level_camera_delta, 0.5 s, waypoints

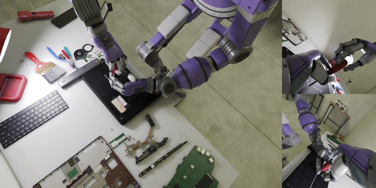R -53 626 439, -1 100 -4, 68 -2 -74, 40, tips 15 19 124, 24 74 126, 6 74 125, -10 40 66. L -57 681 434, -80 2 60, 60 5 80, 9, tips 16 -31 124, 21 -55 125, 4 -54 125, -9 -34 99. Base. Camera 788, 7 89 45, 100 -8 0

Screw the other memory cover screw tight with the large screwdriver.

R500499498501376504500t500500500i500501500m500500500r500500500 L500500500500500500501t500500500i500500500m500501499r500501499 B500500500
